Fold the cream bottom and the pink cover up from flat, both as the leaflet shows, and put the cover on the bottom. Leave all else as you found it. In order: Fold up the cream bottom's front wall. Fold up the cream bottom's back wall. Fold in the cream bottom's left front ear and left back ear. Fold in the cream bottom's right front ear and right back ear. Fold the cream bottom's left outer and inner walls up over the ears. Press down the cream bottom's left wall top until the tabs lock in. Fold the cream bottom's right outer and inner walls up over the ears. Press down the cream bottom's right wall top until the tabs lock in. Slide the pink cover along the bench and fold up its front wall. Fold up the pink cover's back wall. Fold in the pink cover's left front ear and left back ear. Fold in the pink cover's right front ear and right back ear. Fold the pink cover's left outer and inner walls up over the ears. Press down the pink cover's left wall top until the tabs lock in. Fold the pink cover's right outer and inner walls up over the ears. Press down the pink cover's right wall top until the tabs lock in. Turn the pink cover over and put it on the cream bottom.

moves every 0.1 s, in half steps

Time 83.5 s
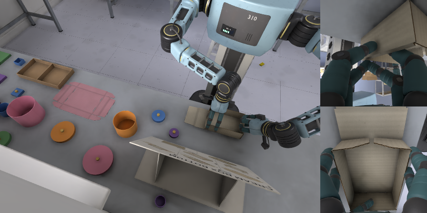C556 R560685361500600499532501595109t519435630i519560632m481559632r481434631e510622419 L592683353480573565404499472003t518517632i519498630m481489633r481497626e666614349

L496504501t501483492i499513493m499527486r500493496
L497510503t501484493i499514493m500525488
L498512506i499514493m500523488r500492496
L498516506t501485494i499514494r500493497
L497520508i498514494m500522489
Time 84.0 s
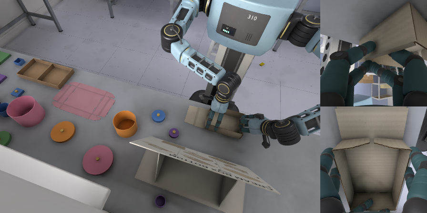C556 R561685362500600500533500594109t519435630i519560632m481559632r481434631e510623419 L592684353480576562405501468004t518516631i519496630m481492633r481500626e667613349

L497522508t501486494i498514494m500521489
L499524508t501487495i500516492
L499524508500498500500
L499524508
L499524508
